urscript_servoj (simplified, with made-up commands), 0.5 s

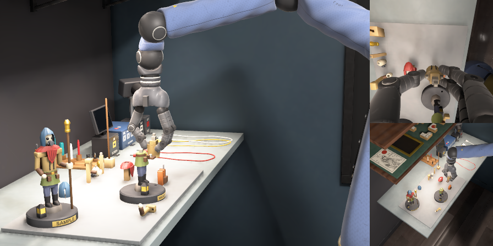R joints 116 28 -120 89 -73 24 -47, 860 -178 125, 0 1 -100, -96 -27 0, 26, tips 0 -24 175, 15 26 177, -15 25 178. Torso joints 579. Base. Camera -194 1239 548, 54 -82 -20, -84 -55 -2
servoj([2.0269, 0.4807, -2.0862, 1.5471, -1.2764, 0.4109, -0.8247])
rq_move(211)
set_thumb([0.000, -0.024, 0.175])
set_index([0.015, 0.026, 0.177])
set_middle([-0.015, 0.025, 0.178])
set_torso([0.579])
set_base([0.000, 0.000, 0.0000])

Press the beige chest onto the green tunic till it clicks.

servoj([2.0787, 0.4240, -2.0586, 1.6004, -1.2700, 0.4614, -0.0843])
rq_move(236)
set_thumb([0.000, 0.013, 0.156])
set_index([0.015, -0.005, 0.164])
set_middle([-0.015, -0.007, 0.164])
